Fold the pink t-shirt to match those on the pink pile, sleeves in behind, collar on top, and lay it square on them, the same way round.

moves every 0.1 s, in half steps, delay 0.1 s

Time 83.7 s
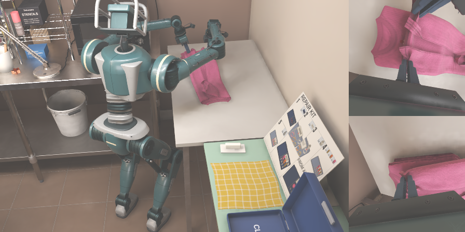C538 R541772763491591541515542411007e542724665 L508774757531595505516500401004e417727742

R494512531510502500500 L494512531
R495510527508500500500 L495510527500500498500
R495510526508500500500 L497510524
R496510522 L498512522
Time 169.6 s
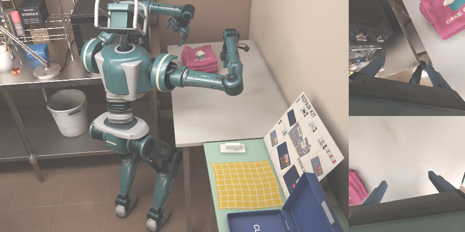C538 R557754655499600503516503401110e552726583 L485729717458581541560558446110e434681707

R496502469 L493498493501494504500e502494488
R495502473496500499500 L495500497502496502500e502496490
R497502485
hold
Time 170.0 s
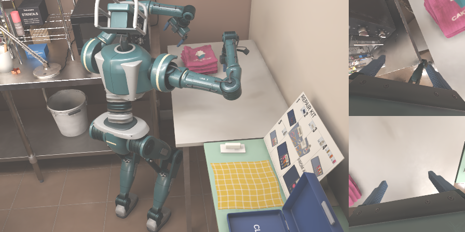C538 R556755648500600500516500401110e549728578 L484729715454579540561561449110e435680704

R500500500
hold
L500500498
hold
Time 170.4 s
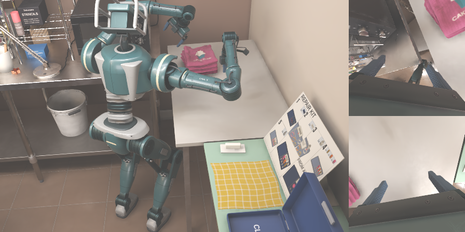C538 R556755647500600500516500401110e549728578 L484729715454579540561561449110e435680704

hold
hold
hold
hold
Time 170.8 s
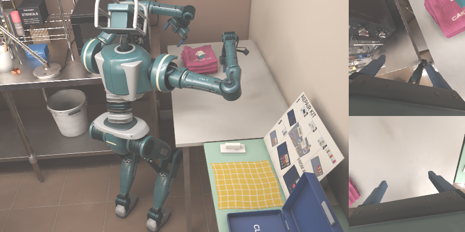C538 R556755647500600500516500401110e549728578 L484729715454579540561561449110e435680704

done
